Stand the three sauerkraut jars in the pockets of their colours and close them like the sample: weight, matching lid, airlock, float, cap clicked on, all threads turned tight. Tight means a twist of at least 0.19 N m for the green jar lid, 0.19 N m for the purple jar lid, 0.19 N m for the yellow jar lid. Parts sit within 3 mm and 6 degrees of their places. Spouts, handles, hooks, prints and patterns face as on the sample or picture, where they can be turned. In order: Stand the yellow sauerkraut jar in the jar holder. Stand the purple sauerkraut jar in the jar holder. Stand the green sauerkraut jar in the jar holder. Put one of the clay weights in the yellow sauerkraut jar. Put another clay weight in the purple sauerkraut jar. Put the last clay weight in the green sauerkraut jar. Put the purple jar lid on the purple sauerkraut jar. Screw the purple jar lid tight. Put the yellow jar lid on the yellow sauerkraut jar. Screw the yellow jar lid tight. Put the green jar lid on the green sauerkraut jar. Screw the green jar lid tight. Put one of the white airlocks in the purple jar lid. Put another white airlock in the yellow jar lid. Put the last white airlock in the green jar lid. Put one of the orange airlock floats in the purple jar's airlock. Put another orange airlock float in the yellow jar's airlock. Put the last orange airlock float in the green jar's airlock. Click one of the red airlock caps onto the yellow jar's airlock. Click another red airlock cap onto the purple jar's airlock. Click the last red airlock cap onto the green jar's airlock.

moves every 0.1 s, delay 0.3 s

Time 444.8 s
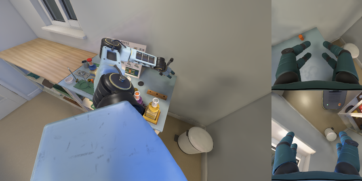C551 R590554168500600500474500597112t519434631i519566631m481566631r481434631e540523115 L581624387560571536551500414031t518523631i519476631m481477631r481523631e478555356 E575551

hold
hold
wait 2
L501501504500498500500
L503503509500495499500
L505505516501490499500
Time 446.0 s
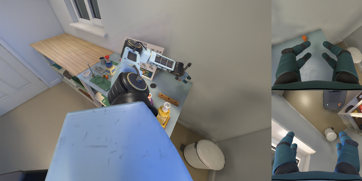C551 R584554160500600500482500598112t519434631i519566631m481566631r481434631e530524112 L596627387559570540556500417031t518523631i519476631m481477631r481523631e494558357 E580551

L512511532502481498500
L510510528502483498500
L507507522502486499500
L505504516502490499500
L503501509501494499500
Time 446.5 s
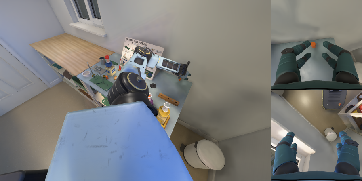C551 R584554160500600500482500598112t519434631i519566631m481566631r481434631e530524112 L601632400549568555575500434031t518523631i519476631m481477631r481523631e504564355 E580551

L501500504
hold
hold
hold
hold
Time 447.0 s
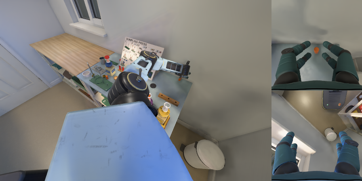C551 R584554160500600500482500598112t519434631i519566631m481566631r481434631e530524112 L603634406543567561582500443031t518523631i519476631m481477631r481523631e511568353 E580551

hold
L502505504
L506511509501500501500
L509519513
L510524515
L508524512
L504521508
L501513503
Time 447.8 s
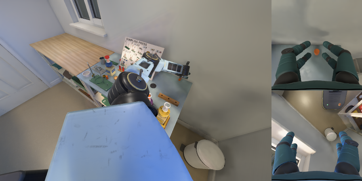C551 R584554160500600500482500598112t519434631i519566631m481566631r481434631e530524112 L605638409542567561582501443031t518523631i519476631m481477631r481523631e517572349 E580551

hold
hold
hold
hold
Lt500496500i500504500m500504500r500495500
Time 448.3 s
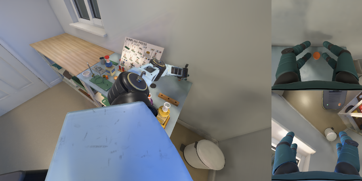C551 R584554160500600500482500598112t519434631i519566631m481566631r481434631e530524112 L607645412542567561582501443031t518523631i519476631m481477631r481523631e522575345 E580551

hold
Lt500496500i500504500m500504500r500495500
Lt500496500i500504500m500504500r500496500
Lt500496500i500504500m500504500r500497500
Lt500499500i500501500m500501500
Lt500497499i500506498m500506498r500493497
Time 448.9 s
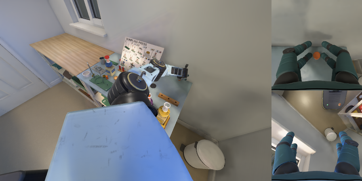C551 R584554160500600500482500598112t519434631i519566631m481566631r481434631e530524112 L607645412542567561582501443024t518520631i519480631m481480631r481519631e522575345 E580551

Lt500494498i500511496m500512496r500487495
Lt500492496i500514494m500515494r500484493
Lt500494497i500510496r500485494
Lt500497499i500505498
hold
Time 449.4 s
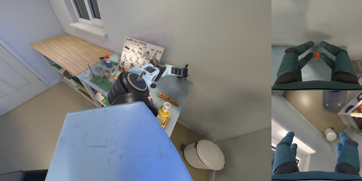C551 R584554160500600500482500598112t519434631i519566631m481566631r481434631e530524112 L607645412542567561582501443011t518514630i519487629m481483631r481516630e522575345 E580551

Li500501500
hold
Lt500506503i500490505m500501501r500501501
hold
L499498499i500491504m500502501
L499491499t500502501m500503500
L500482497499501500500r500498500
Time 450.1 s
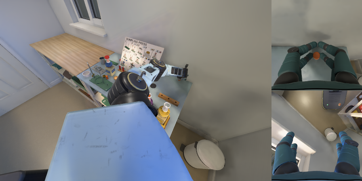C551 R584554160500600500482500598112t519434631i519566631m481566631r481434631e530524112 L607645412542567561582501443005t518512629i519491629m481482631r481516631e522575345 E580551

L500474484495504503500m500504499
L502471468491508506500
L503472451489512509500r500497499
L504475440487514511500r500496499
L504478434487515512500
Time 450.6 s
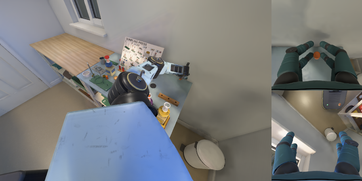C551 R584554160500600500482500598112t519434631i519566631m481566631r481434631e530524111 L607639409542569559581500441014t518515631i519485631m481483632r481518632e520573347 E580551

L504480432486515513500m500504499
L505481431487516514500r500495498
L505481430487516515500m500504498e512490498
L505482430488516515500
L505482430489515516500r500495498
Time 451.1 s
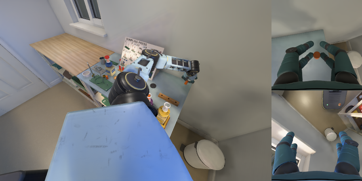C551 R584554160500600500482500598112t519434631i519566631m481566631r481434631e530524112 L609630385540584537568501427015t518515631i519485631m481484632r481517632e514566352 E580551

L505482430490515516500m500505498
L506482430490515517500
L506481430491515517500r500495498
L506482431491515517500
L505483435493514516500m500506498r500494498
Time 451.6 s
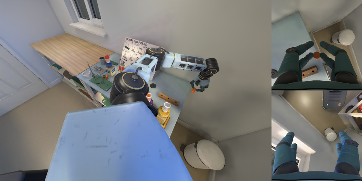C551 R584554160500600500482500598112t519434631i519566631m481566631r481434631e530524112 L611623356526595516550501413015t518515631i519485631m481483631r481517631e519562351 E580551

L505484441494513514500r500494499
L503487453496511512500
L502491466497508509500r500493499
L501495480r500493498
Lm500507498
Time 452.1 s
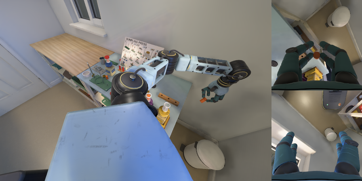C551 R584554160500600500482500598112t519434631i519566631m481566631r481434631e530524112 L613617329506600503532501405015t518515631i519485631m481484631r481517631e533561343 E580551

hold
hold
hold
Lr500493497
B498502503
Lm500508498 B494507513
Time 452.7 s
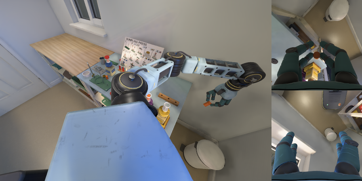C551 R584554160500600500482500598112t519434631i519566631m481566631r481434631e530524112 L614615322500600501526501404015t518515631i519485631m481484631r481516632e539561338 E580551

Lr500492497 B487514528
L496499503499500500500 B479521543
B472527556
B467531565
Lm500509497 B464534572
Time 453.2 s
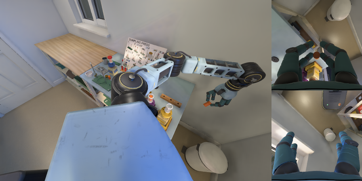C551 R583555161500600501482499598112t519434631i519566631m481566631r481434631e528524113 L613615323500600501526501404015t518515631i519485631m481484631r481516631e537561340 E580551

B463536575
B463536575
B464534572
B467531566
B472526556
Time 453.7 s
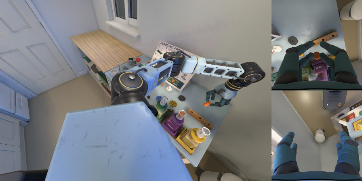C551 R584554160500600500482500598112t519434631i519566631m481566631r481434631e530524114 L613615322500600500526500404015t518515631i519485631m481484631r481516631e533561341 E580551

Lm500510497r500491497 B478521544
B485515530
B493508516
hold
Lm500510496
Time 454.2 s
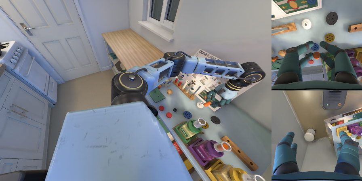C551 R584554160500600499482501598112t519434631i519566631m481566631r481434631e531524110 L614615322500600500526500404015t518515631i519485631m481484631r481516631e540561337 E580551

hold
hold
hold
Lr500490497
hold
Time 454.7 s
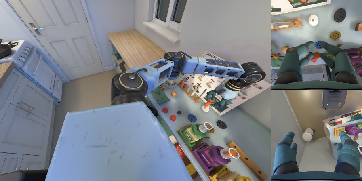C551 R584555160500600500482500598112t519434631i519566631m481566631r481434631e529523112 L614615322499600500526501404015t518515631i519485631m481484631r481516631e538561338 E580551

hold
hold
Lm500510496
hold
Lr500489496
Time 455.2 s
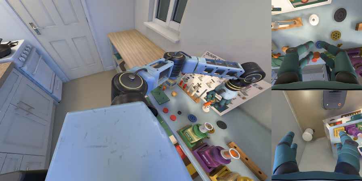C551 R584555160500600500482500598112t519434631i519566631m481566631r481434631e530524112 L614615322500600500526500404015t518515631i519485631m481484631r481516631e539561338 E580551

hold
E493500
E472501
E440503
Lr500488496 E405505
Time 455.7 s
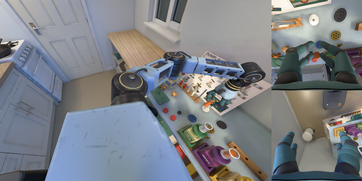C551 R584554161500600500482500598112t519434631i519566631m481566631r481434631e530524112 L613615323500600500527500404015t518515631i519485631m481484631r481516631e538561338 E580551

E377506
E359507
E354507
E363507
E384506
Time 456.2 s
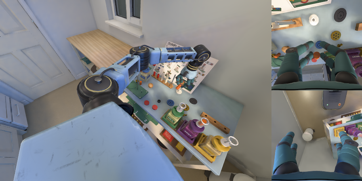C552 R606554208500600500439500579112t519434631i519566631m481566631r481434631e581523140 L558615365500600500568500427015t518515631i519485631m481484631r481516631e484560345 E552552

Lm500511497 E417504
hold
Lr500488495
hold
Lm500512496
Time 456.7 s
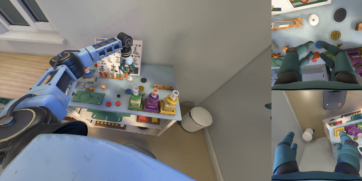C554 R602553269500600500406500535112t519434631i519566631m481566631r481434631e616523198 L478614377500600500596500474015t518515631i519485631m481484631r481516631e426560321 E521554

hold
Lm500512495
hold
L502498497501501500500m500513495
L508495493503502499500
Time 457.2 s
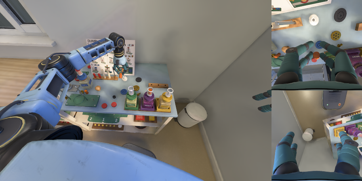C554 R600553274500600500405500531112t519434631i519566631m481566631r481434631e617523203 L471614376500600500598500478015t518515631i519485631m481483632r481515631e422560318 E518554

L516491487505505498500
L527486480508507497500
L536481473511510496500m500513495
L544477468514512495500r500488496
L549475464515514494500
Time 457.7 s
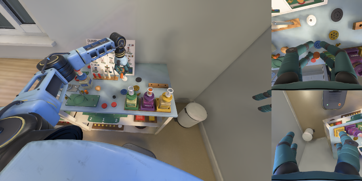C554 R600553274500600500405500531112t519434631i519566631m481566631r481434631e617523203 L476612373501600505596500473015t518515631i519485631m481484631r481516631e420559317 E518554

L552474463515514493500
L553474463515514492500r500488496
L552474463515514491500
L552474462515515491500
L551474462514515490500m500513495
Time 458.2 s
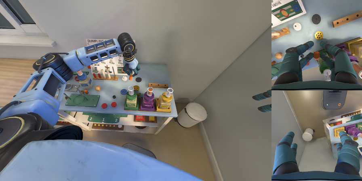C554 R600553274500600500405500531112t519434631i519566631m481566631r481434631e617523203 L496602360511596525590501456015t518515631i519485631m481484631r481516631e420558317 E518554

L552474462514515489500
L552475463513514489500
L552476463513515488500
L551478464513515488500m500514494
L547482466512515487500
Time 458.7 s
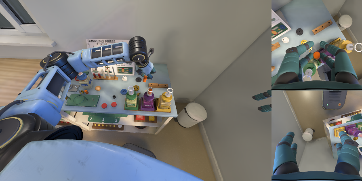C554 R600553274500600500405500531112t519434631i519566631m481566631r481434631e617523203 L517592346529588539580500440015t518515631i519485631m481484631r481516631e425557319 E518554

L541490469511514488500r500487495
L532498475509512488500
L521506484507509491500m500513495
L511510491505507493500
hold
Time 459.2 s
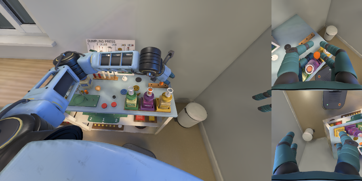C554 R600553274500600500405500531112t519434631i519566631m481566631r481434631e617523203 L537585333551574545566500425015t518515631i519485631m481485631r481516631e434558321 E518554

L500504498
hold
Lr500486494
hold
hold
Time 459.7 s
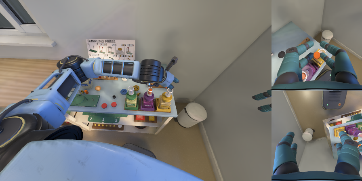C554 R600553274500600500405500531112t519434631i519566631m481566631r481434631e617523203 L542587330559567545560500420015t518515631i519485631m481485631r481516631e435562320 E518554

hold
hold
hold
Lr500485494
L498499499m500513496
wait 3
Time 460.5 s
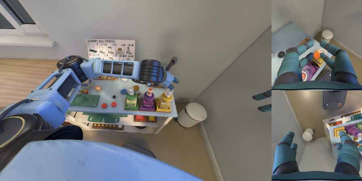C554 R600553274500600500405500531112t519434631i519566631m481566631r481434631e617523203 L542587330559567545560500420015t518515631i519485631m481485631r481516631e435562320 E518554

L504501498
L511504497
L517508495
L519511495m500514495
L513513496r500485495
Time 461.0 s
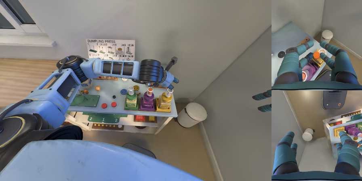C554 R600553274500600500405500531112t519434631i519566631m481566631r481434631e617523203 L543587330559567545560500420015t518515631i519485631m481484632r481516631e437562320 E518554

L506514497m500514494
L501515498
L498515499
L498514500
L498512500
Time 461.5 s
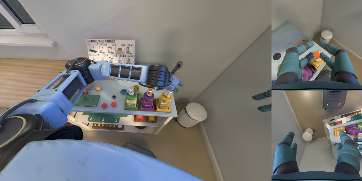C554 R600554274500600500405500531112t519434631i519566631m481566631r481434631e617523203 L548592328559567545560500420015t518515631i519485631m481484632r481516631e441564320 E518554

L499509499r500485494
hold
hold
hold
hold
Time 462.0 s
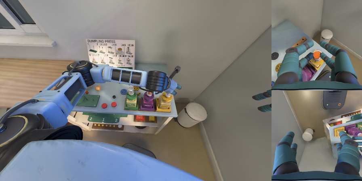C554 R600553274500600500405500531112t519434631i519566631m481566631r481434631e617523203 L549598328559567545560500420015t518515631i519485631m481484631r481516631e441567320 E518554

L499499499t500508500i500492500m500506495r500493495
L500499499m500505495r500495495
Lm500504496r500496496
Lm500503497r500497497
L499498499m500502499r500498499
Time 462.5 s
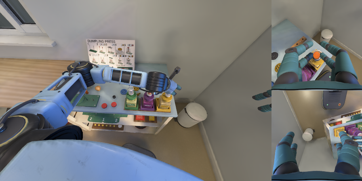C554 R600553274500600500405500531112t519434631i519566631m481566631r481434631e617523203 L549598328559567545560500420022t518519631i519481631m481483630r481516630e441567320 E518554

Lm500501499r500499499
Lm500500501r500501500
Lm500499501r500502501
Lm500498501r500502501
Lm500497501r500503502
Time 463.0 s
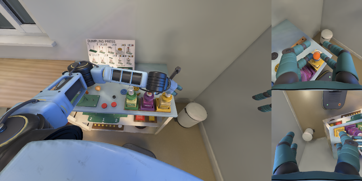C554 R600553274500600500405500531112t519434631i519566631m481566631r481434631e617523203 L549598328559567545560500420030t518523631i519477631m481482629r481517629e442567320 E518554

Lm500496502r500504502
hold
Lm500497501r500503501
hold
Lm500499500
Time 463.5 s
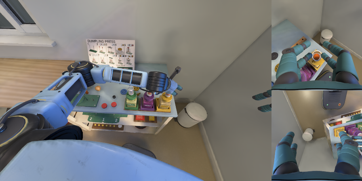C554 R600553274500600500405500531112t519434631i519566631m481566631r481434631e617523203 L549598328559567545560500420030t518523631i519477631m481478631r481521631e442567320 E518554

hold
L497499501
L495496504
L492495508
L489495512
L488497513
